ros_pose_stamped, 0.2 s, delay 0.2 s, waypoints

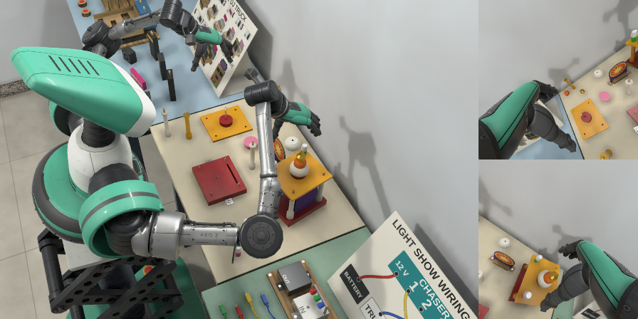R 538 -76 291, 0 0 -100, 100 0 0, 96, tips 15 -12 123, 21 106 124, 4 106 125, -13 107 122, -28 104 102. L 442 271 301, 0 0 -100, -100 0 0, 96, tips 15 12 123, 21 -106 124, 4 -106 125, -13 -107 122, -28 -104 102. Base. Camera 52 -849 1265, 25 59 -77, 92 -39 0
right_pose: {position: {x: 0.5378, y: -0.0759, z: 0.2906}, orientation: {x: -0.707, y: -0.707, z: 0.000, w: 0.000}}
right_gripper: {position: 0.0960}
right_thumb: {thumb_x: 0.0149, thumb_y: -0.0120, thumb_z: 0.1231}
right_index: {index_x: 0.0211, index_y: 0.1056, index_z: 0.1242}
right_middle: {middle_x: 0.0039, middle_y: 0.1063, middle_z: 0.1253}
right_ring: {ring_x: -0.0126, ring_y: 0.1067, ring_z: 0.1216}
right_little: {little_x: -0.0282, little_y: 0.1043, little_z: 0.1022}
left_pose: {position: {x: 0.4421, y: 0.2707, z: 0.3008}, orientation: {x: 0.707, y: -0.707, z: 0.000, w: 0.000}}
left_gripper: {position: 0.0960}
left_thumb: {thumb_x: 0.0151, thumb_y: 0.0120, thumb_z: 0.1231}
left_index: {index_x: 0.0211, index_y: -0.1057, index_z: 0.1242}
left_middle: {middle_x: 0.0040, middle_y: -0.1062, middle_z: 0.1253}
left_ring: {ring_x: -0.0125, ring_y: -0.1069, ring_z: 0.1215}
left_little: {little_x: -0.0281, little_y: -0.1044, little_z: 0.1022}
base: {forward: 0.0000, left: 0.0000, turn_left: 0.000}

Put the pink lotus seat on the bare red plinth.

right_pose: {position: {x: 0.5378, y: -0.0760, z: 0.2904}, orientation: {x: -0.707, y: -0.707, z: 0.000, w: 0.000}}
left_pose: {position: {x: 0.4420, y: 0.2705, z: 0.3012}, orientation: {x: 0.707, y: -0.707, z: 0.000, w: 0.000}}
base: {forward: -0.0087, left: 0.0064, turn_left: 0.000}
